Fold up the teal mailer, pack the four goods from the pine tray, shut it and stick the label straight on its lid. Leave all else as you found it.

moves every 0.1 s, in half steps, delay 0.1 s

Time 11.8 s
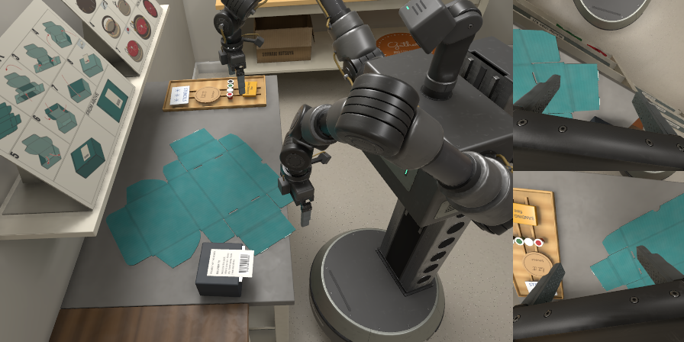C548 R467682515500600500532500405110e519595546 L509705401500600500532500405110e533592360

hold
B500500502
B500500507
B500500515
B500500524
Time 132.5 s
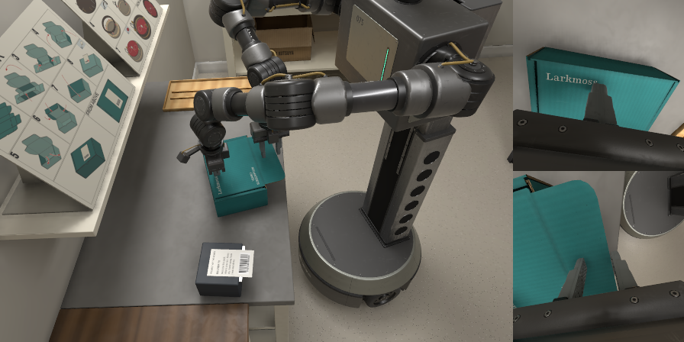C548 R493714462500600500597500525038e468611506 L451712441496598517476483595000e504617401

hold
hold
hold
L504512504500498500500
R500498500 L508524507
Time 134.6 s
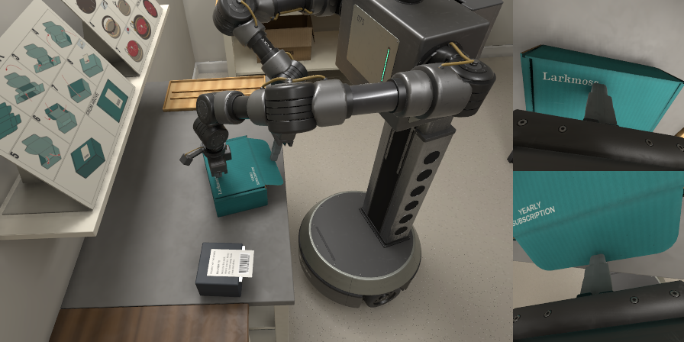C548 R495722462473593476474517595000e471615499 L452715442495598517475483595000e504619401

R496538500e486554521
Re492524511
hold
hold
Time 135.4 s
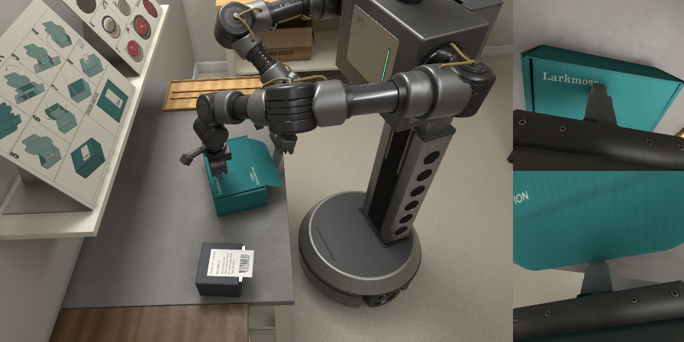C548 R495729462475594476474517595000e469625501 L452715442495598517475483595000e504619401

R476474492 L506504504
R473470491 L508502503
R470468490 L509502504
R466466490 L506500504
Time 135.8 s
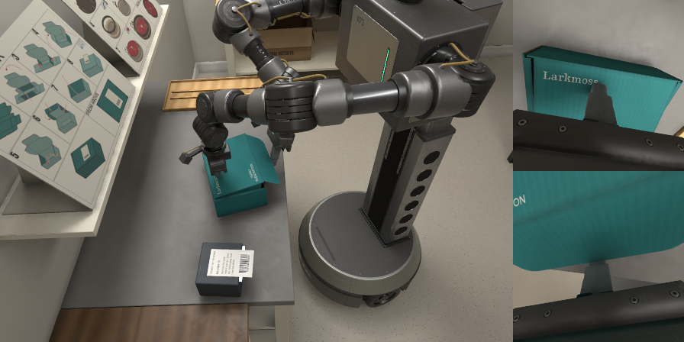C548 R492725461475594476474517595000e468620504 L451713442494598517475482595000e504618401

R463462489 L506500504
R461460489 L504500503
R461462489 L504502503
R460466487 L504502503
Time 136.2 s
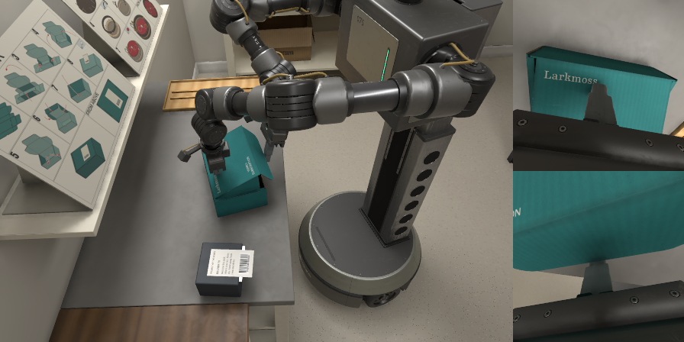C548 R487718460475594476474517595000e467614509 L451711442494598517475482595000e504616401

R460470487 L504504503
R461478489 L504506503
R465488489
R470498490
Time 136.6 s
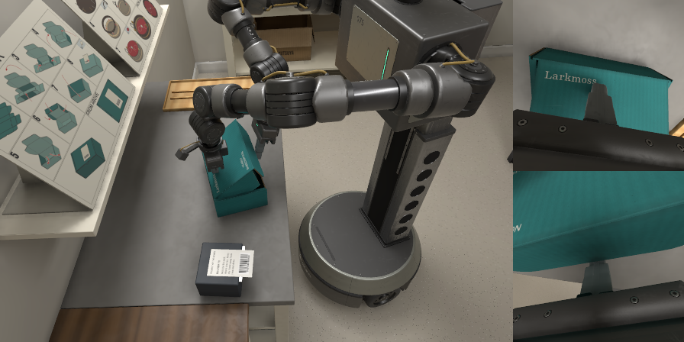C548 R481714458475594476474517595000e466611512 L450709441494598517475482595000e504616401

R476502492
R487502496 L509518504
R496500497 L511520504
R502498499 L512524505
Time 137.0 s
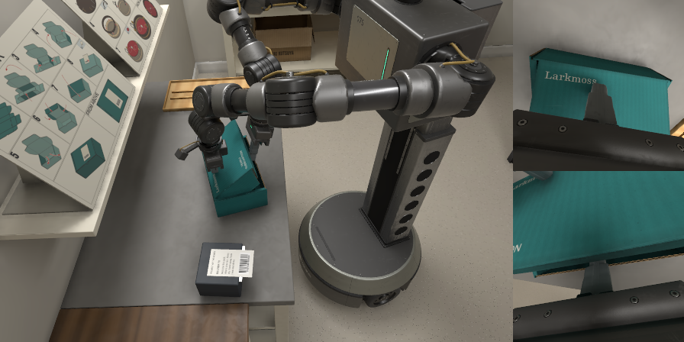C548 R477714457475594476474517595000e466612514 L450709441495598517475482595000e504616401

R504496500 L513526504
R510496502 L513530504
R515496503 L513532504
R521496505 L511532504
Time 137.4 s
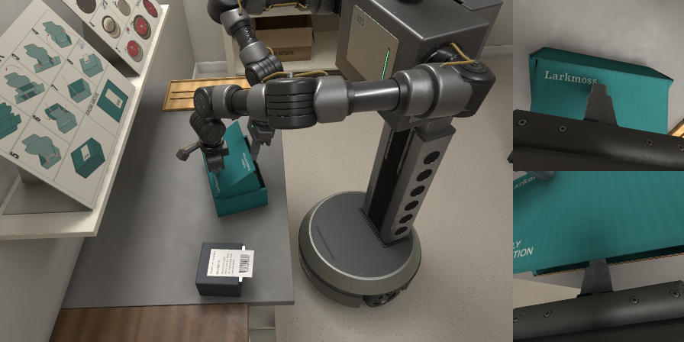C548 R479714457474594476474517595000e466612513 L451711442495598517475482595000e504617401

R526494507 L506524504
R533488508e510482479 L504522503
R539482511e515474472 L504524503
R530486510 L503520501
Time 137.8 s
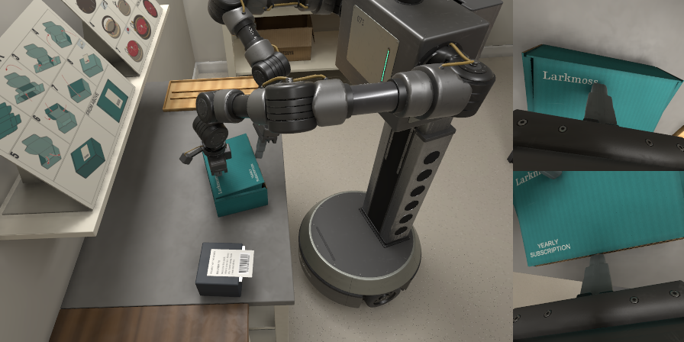C548 R484713459474594476474518595000e467611510 L452714442496598517475483595000e504619401

R513494504 L501516502
L501516502
hold
hold
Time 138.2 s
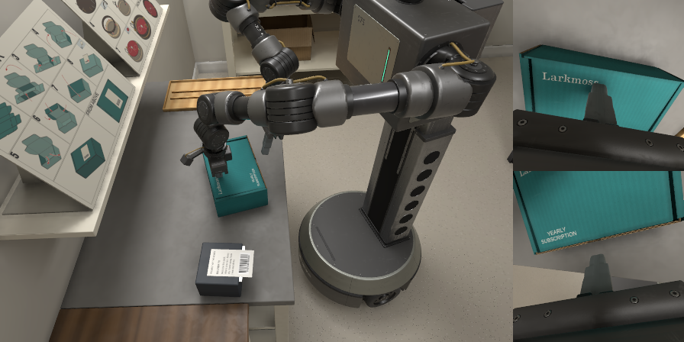C548 R488711460474594476474517595000e468608508 L452715442495598517475483595000e504620401

hold
hold
R497502499
R496502497
hold
R497502499
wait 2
R471492508501528493510 L507498501
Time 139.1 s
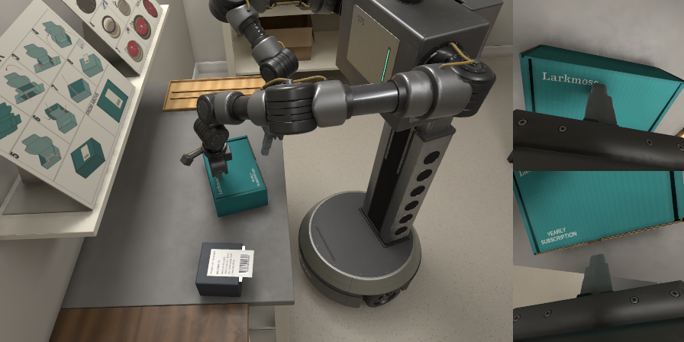C548 R487711460474594476474517595000e468608508 L452715442495598517475483595000e504620401

R444484517499556485508 L514478497
R426478522499572480500 L518460495e509458478
R429478525499574480500 L521452492501494502510e513458464
R433476523500574482504 L538462478512474514507e534494391
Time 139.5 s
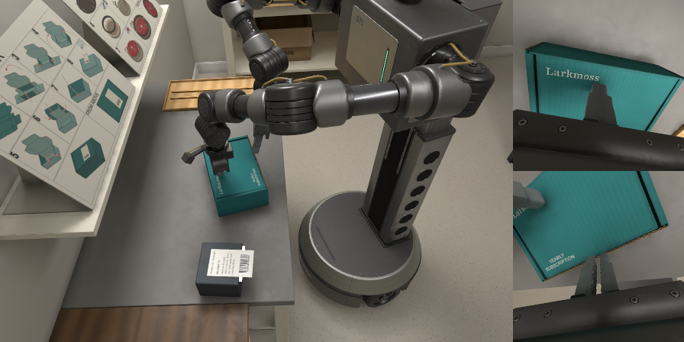C548 R477708463477596485512518598006e466605516 L454710442495598517475482595000e505614397

R437478521500572482507 L555474459526452529509e565524323
R432478516502572481500 L564480441536436540500
R434478516502572481503 L569478436538432544509
R434478520500572482500 L571476441538432544500
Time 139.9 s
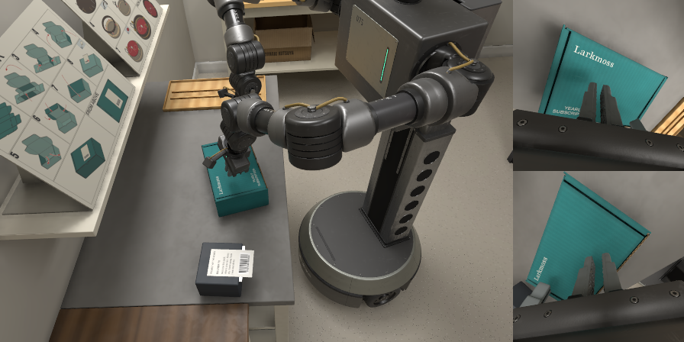C548 R465705467483598494554515583013e465604521 L463706435473593526455464582008e516618371

R432478525499574480504 L572474443538432544504
R433478523499574480500e497500515 L572476443538432544500
R435480517500570482500 L571478437538434544503
R457486508501546488500 L560482438531448534500
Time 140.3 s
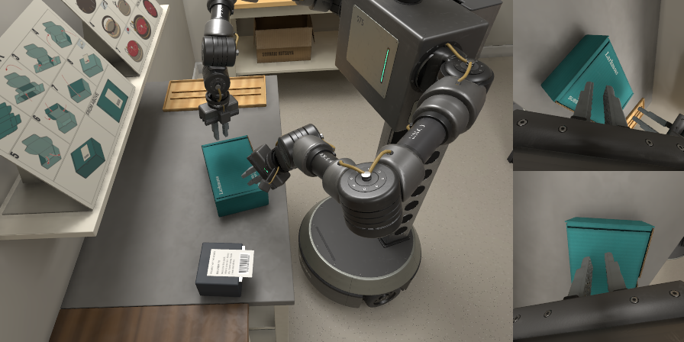C548 R452700471495600499589505546020e464605526 L477700423435572526441432542017e538630345

R482494505500520496500 L547490443522462525500
R498498501500504500500 L535492453517472520500e637622473
L527498437514482518500e636582476
L512506409506502512500
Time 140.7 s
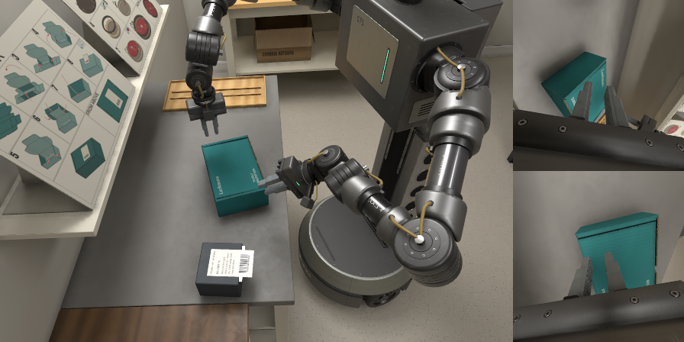C548 R446698472500600500596500526020e464605526 L488698411416553514448415509020e570656334

L501516383503518510503
L499520375501526506500
L502522376501528506505
L501518378501528506500
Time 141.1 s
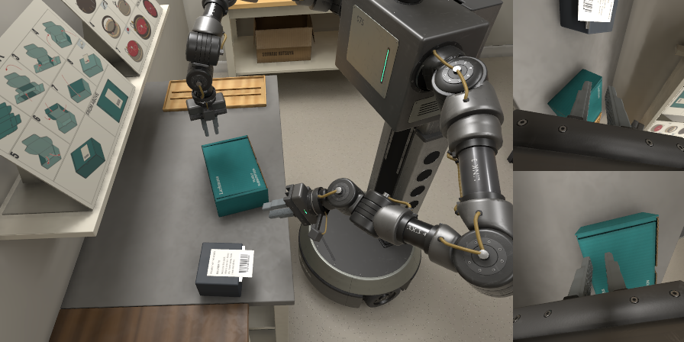C548 R446698472500600500596500527020e464605526 L489700389415548524454412513025e592646327

R499500503 L502518380502528504500
L501518378502528504500
L503516400502524504500
L502510443
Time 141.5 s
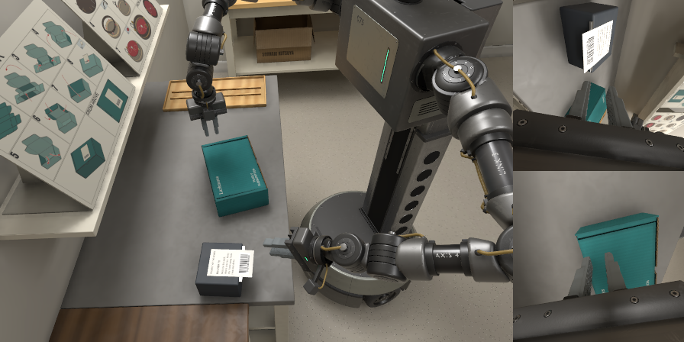C548 R446698472500600500596500527020e464605526 L489703368419545538459411519025e599642326

hold
R501500502
hold
hold
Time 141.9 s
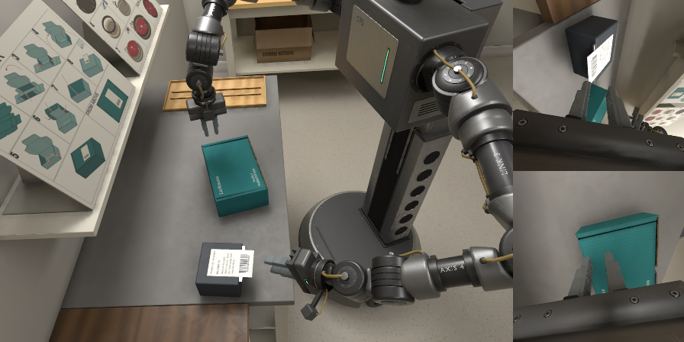C548 R446698472500600500596500527020e464605526 L490705360421544543462410521025e599641326

hold
hold
R503500501 L498500501
hold
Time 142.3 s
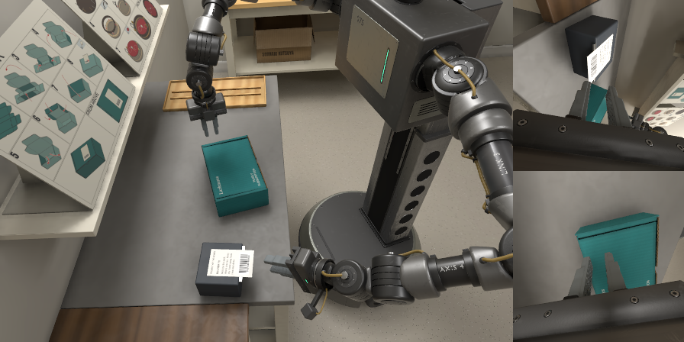C548 R446698472500600500596500527020e464605526 L490705360421544543461410521025e599641326

hold
hold
L488522513507500514500e479522504
L477542525517500529500
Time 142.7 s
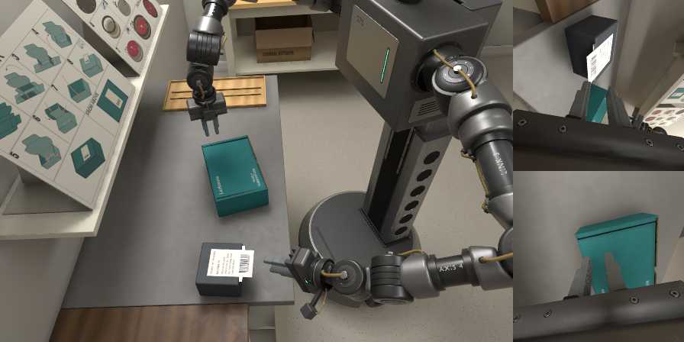C548 R447698472500600500596500527020e464605526 L489705360421544543461410521025e599641326

L473556531521502537500
L472550525521500537497
L471536517515500530497
L468522512512500523495
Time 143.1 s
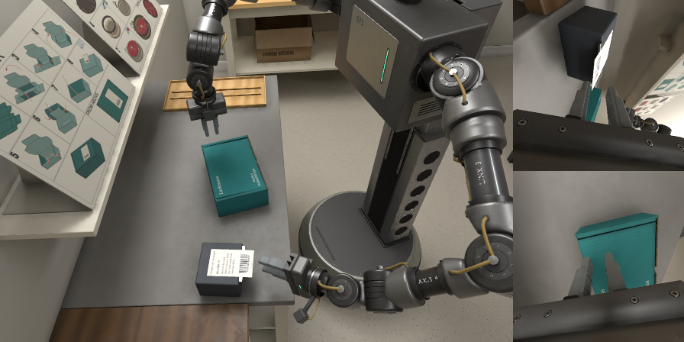C548 R447698472500600500596500527020e464606526 L484715366414518548484402508023e589659331

L462508506
L464504505503498505494
L474500502
L489500501500500500495
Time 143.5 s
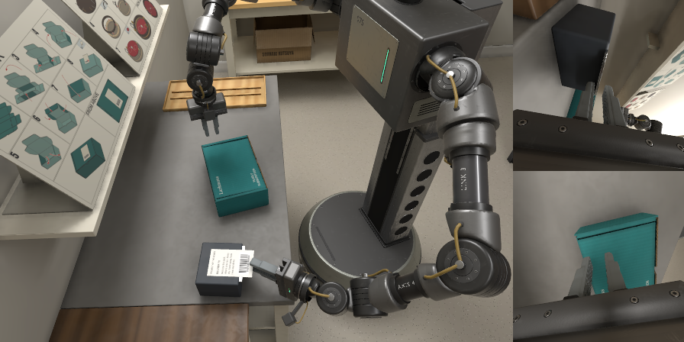C548 R447698472500600500596500527020e464605526 L478716367413509548492400504014e585665334

hold
L502498499500500500497
hold
L500502500500500500497
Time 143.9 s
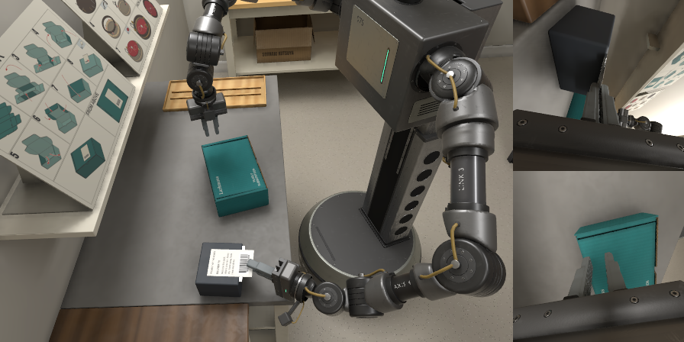C548 R447698472500600500596500527020e464605526 L476716367413509548492400504001e584665334

hold
hold
L504496500
L512486501
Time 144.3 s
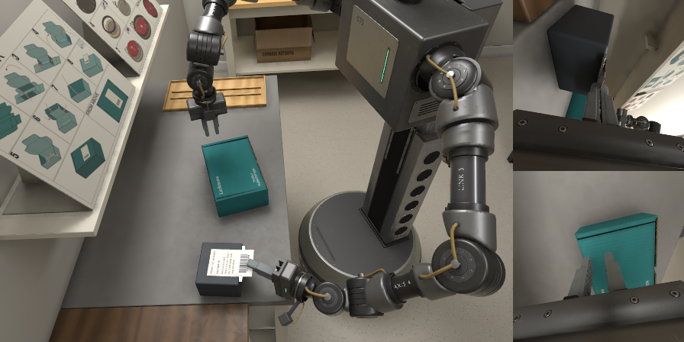C548 R447698472500600500596500527020e464605526 L476716367413508548493400503000e584666334

L520474499
L524464499
L527458500
L530454503
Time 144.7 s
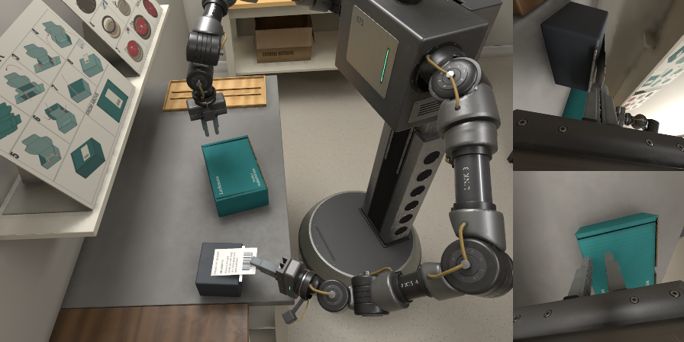C548 R447698472500600500596500527020e464606526 L480711367413509548492400504000e589660331

L536448527
L538444557500500500500
L519462591500494500500
L496484612500488500500e479522508
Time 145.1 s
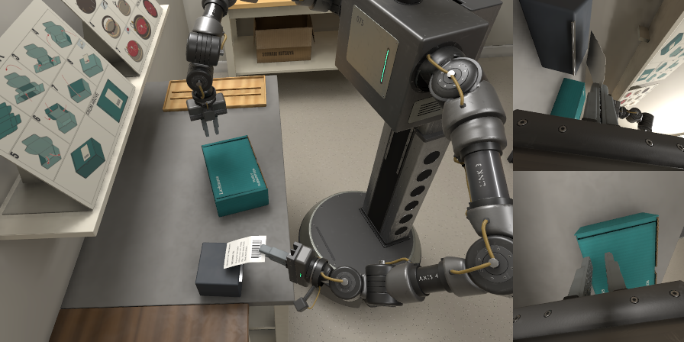C548 R447698472500600500596500527020e464606526 L486702372413509548492400504000e595654329

L483498625500484500500e454550521
L480502624500482500500e446564530
L481502626500482500500e439580542
L483500625500484500500e435592558
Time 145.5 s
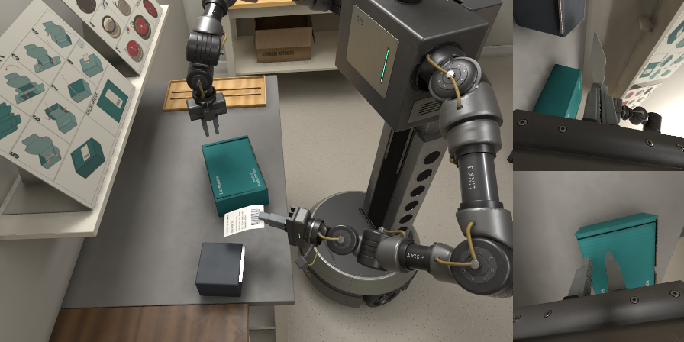C548 R447698472500600500596500527020e464605526 L484700395408509539492400504000e588662332

L482500628500484500500e432604575
L480502624500482500500e433612594
L480502624500482500500e437618615
L481502626500482500500e443618634
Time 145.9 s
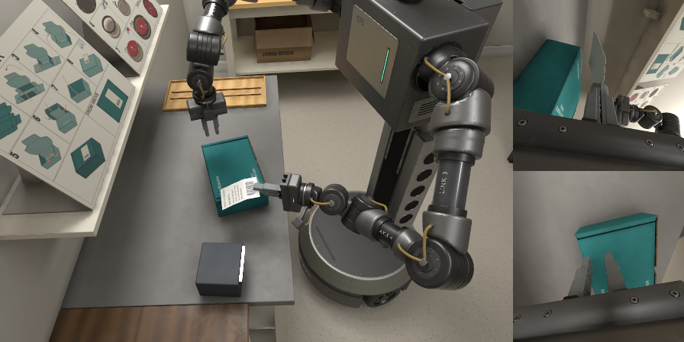C548 R447698472500600500596500527020e464605526 L480701422404509527491400503000e572687352

L481502617500484500500e452602641
L479506605500488500500e461580632
L476508586e467552607
L474512576e469534585
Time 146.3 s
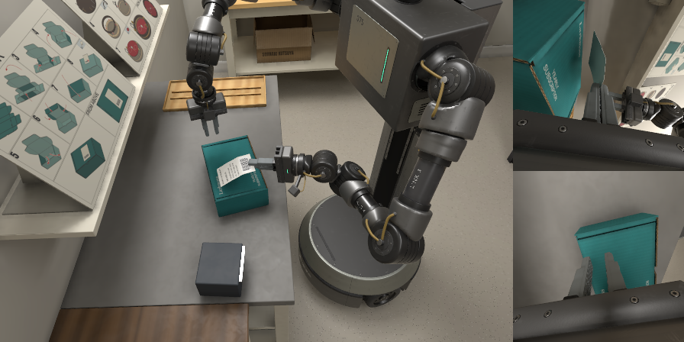C548 R447698472500600500596500527020e464606526 L475701445402509518491400502000e564704377

L472510568e470522574
L473510563e473516565
L483506542e481508543
Le492502520
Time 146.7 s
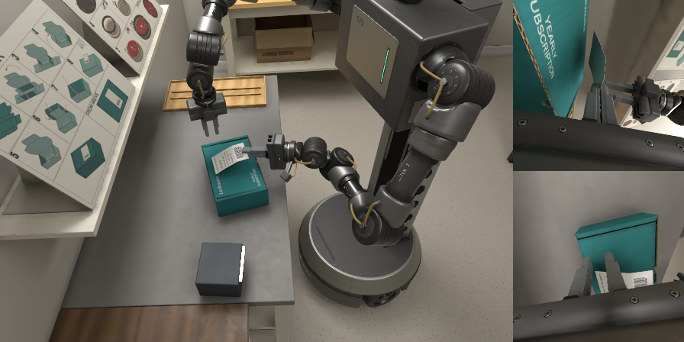C548 R447698472500600500596500527020e464606526 L471703457402509517491400502000e559707387

hold
hold
hold
hold
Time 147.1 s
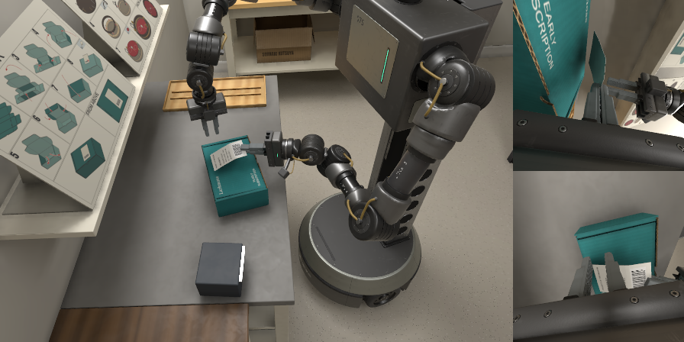C548 R447698472500600500596500527020e464605526 L470704459402509517491400502000e558707389

hold
hold
hold
R519512450 L504510500
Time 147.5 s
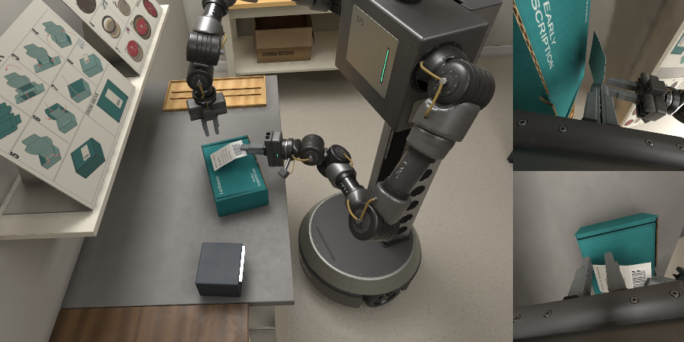C548 R447698472500600500596500527020e464605526 L470704459402509517491400502000e558707389

R534524409 L506522499500502496500
R532522417 L508532498500502491500
R513512460 L506530495499502489500
R504522487 L507528501497500486500
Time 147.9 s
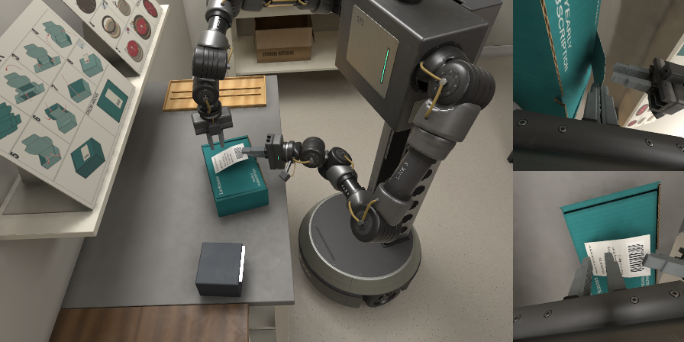C548 R452702458500600500596500527020e466609514 L471709458403513518487401502000e560707388

R505540488 L505526506495500485500
R506552481 L504516504496500488500
R505552475
R505546479 L501500497
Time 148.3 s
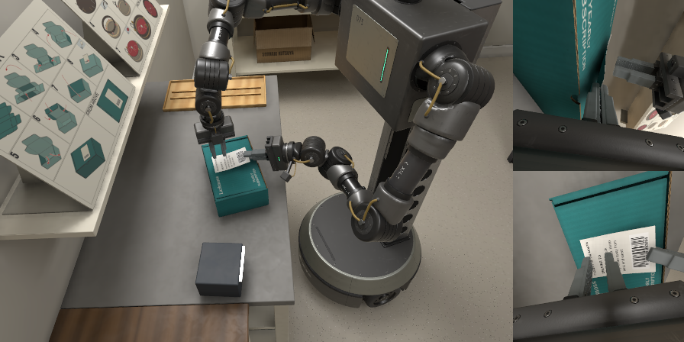C548 R452709456500600500596500526020e466614511 L472712459404521518479402504000e560708388

R503536492
R501522502
hold
hold
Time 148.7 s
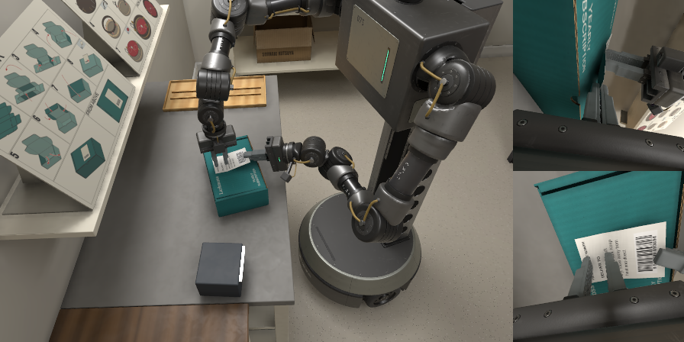C548 R453715454500600499596500527020e467619508 L472712459404521517479402504000e560707388

L501500502500502500510
L501498502500502500508
L504496503
L508496503
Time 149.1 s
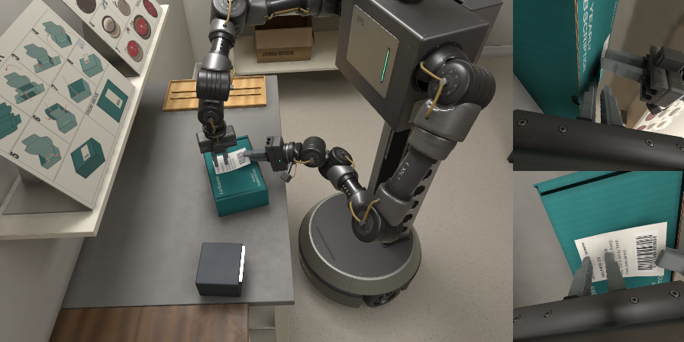C548 R453715454500600499596500527020e467619508 L472712459404521518479402503010e560708388

L518498504e505504506
R499502503 L527498504e513508507
R500492504 L534496501e521510505
R507480505 L542492490499500498505e530510498
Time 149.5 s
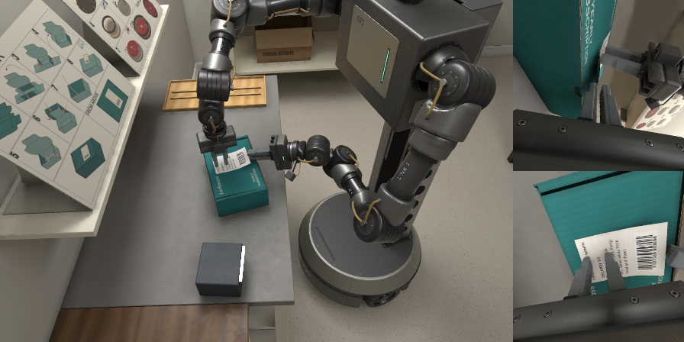C548 R453715454500600500596500527020e467619508 L476711460404521518479402504006e561708389

R530474510e498472514 L545484457497500495500e534498465
R556476514 L543472422497500490513e532480430
R573490519 L534462400497500486500e520462407
R570506518 L522456393496500479512e505446399
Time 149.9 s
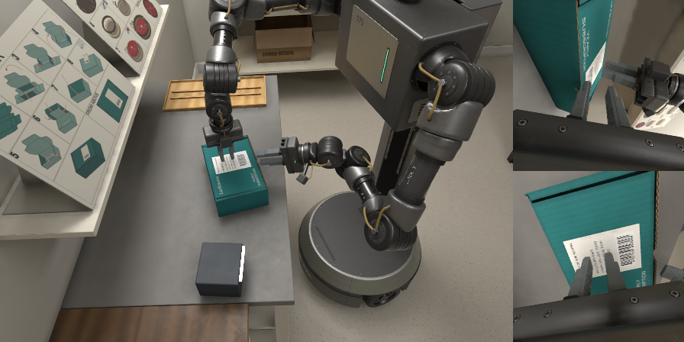C548 R460711456500600500596500527020e466615511 L484707449405526518475403505023e568708382

R547518514 L512454395495500478500e494426391
R524524508 L511456402495500478500e482402381
R510524502 L509470435497498486500e483422414
R504520500 L503488471e492460462
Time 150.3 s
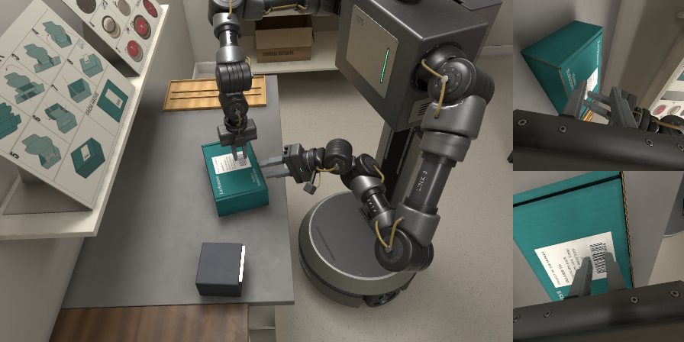C548 R468714459500600500596500527020e465617513 L488699430410540517461408508035e567694361

R501512502 Le498490492
L499500503500500500500
hold
hold
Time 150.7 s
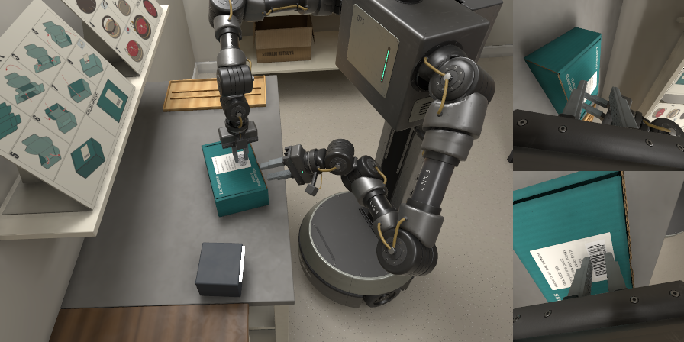C548 R469716458499600499596501527021e465618513 L488698428410541517460409507035e566689356

hold
hold
R499488503
R496466506
R481434530
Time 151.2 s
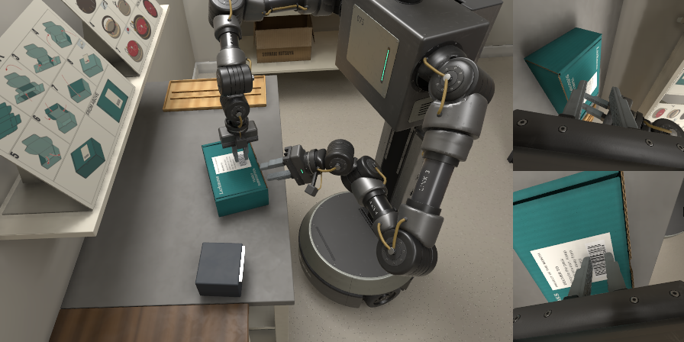C548 R469714459500600500596500527020e465618513 L488698428410541517460409507035e566689356

R467414559
R460414590
R459424608
R460436616e499450617
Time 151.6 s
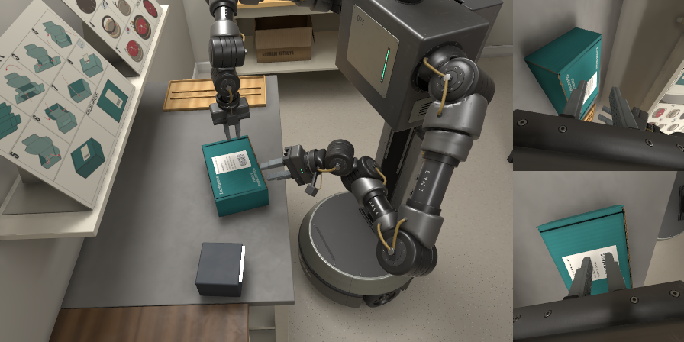C548 R463699471500600500596500527020e463607525 L488698428410541517460409507035e566689356

R464440610e507452611
R480462571
R492482529
R499498503
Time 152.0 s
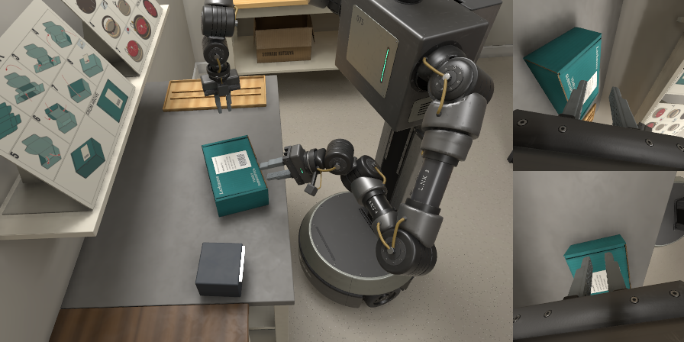C548 R457689489500600499596500527020e464599546 L488698428410541517460409507035e566689356

hold
hold
hold
hold
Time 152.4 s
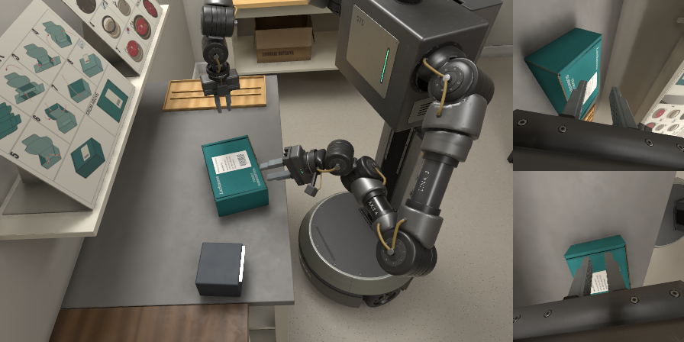C548 R457689489500600500596500527020e464599546 L488698428410541517460409507035e566689356

hold
hold
hold
hold
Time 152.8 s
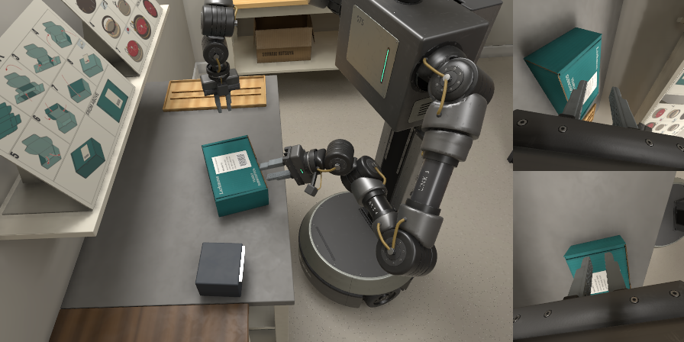C548 R457689489500600500596500527020e464599546 L488698428410541517460409507035e566689356

hold
hold
hold
hold
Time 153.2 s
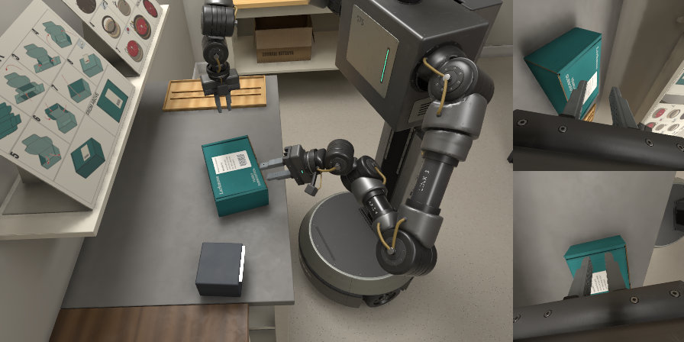C548 R457689489500600500596500527020e464599546 L488698428410541517460409507035e566689356

hold
hold
hold
hold
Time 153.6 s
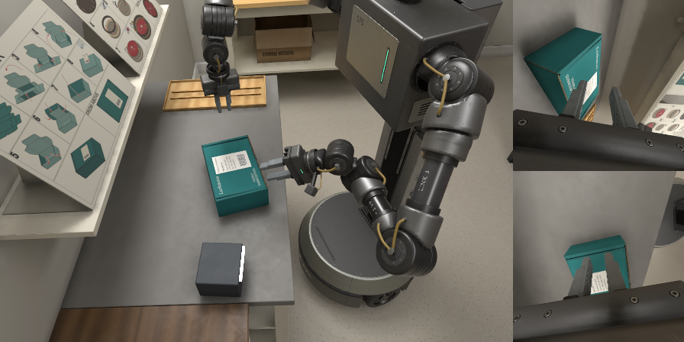C548 R457689489500600500596500527020e464599546 L488698428410541517460409507035e566689356

done
